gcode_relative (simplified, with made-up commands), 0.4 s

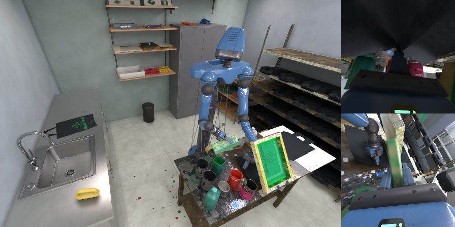R 498 -213 338, 67 61 -43, 67 -24 71, 26. L 592 -53 46, 21 -56 -80, 95 30 4, 2. Base. Camera 1187 -1057 1260, -76 33 -56, 39 92 2

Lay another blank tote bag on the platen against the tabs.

T1 G91 G1 X0.0 Y0.0 Z0.0 A0.0 B0.0 C0.0 S0.0
T2 G91 G1 X0.3 Y-0.1 Z-0.3 A0.0 B0.0 C0.0 S41.6
